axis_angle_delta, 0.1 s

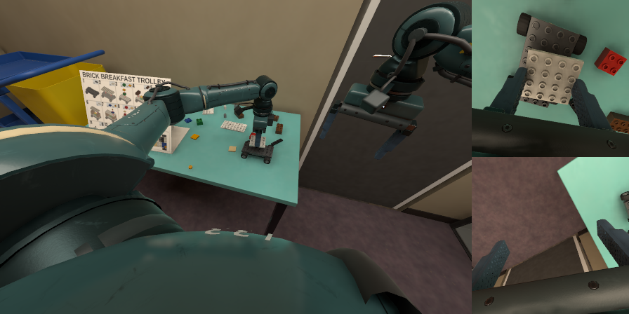R 480 -14 249, 0 0 -100, 0 100 0, 110. L 554 259 77, 0 0 -100, 91 41 0, 57. Base. Head 35 47. Camera 94 46 499, 56 39 -73, 58 -82 0

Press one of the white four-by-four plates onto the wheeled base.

right position: 0.0 0.0 0.0
left position: 0.1 -3.4 -0.2; rotation: 0.00 0.00 -1.00 5.5; gripper: 4.7
